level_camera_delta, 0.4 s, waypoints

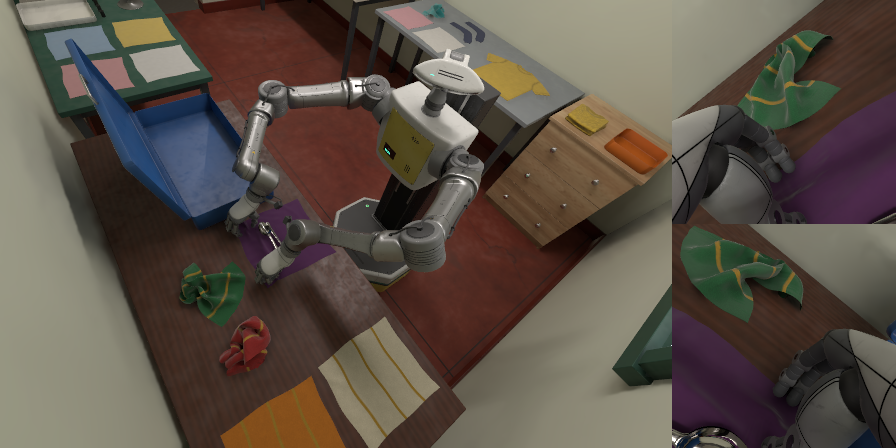R -195 979 572, 2 100 2, -81 3 -58, 39, tips 14 23 134, 25 79 135, 6 79 135, -11 79 132. L -84 978 404, 2 100 2, 81 -2 58, 39, tips 14 -23 134, 26 -78 135, 7 -79 136, -11 -44 71. Base. Camera 1776, 12 84 53, 99 -14 0

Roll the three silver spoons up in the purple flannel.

R500503500500500500501t500500500i500500500m500500500r500500500 L500506501500500500501t499500500i500500500m500500500r500500500 B500500500
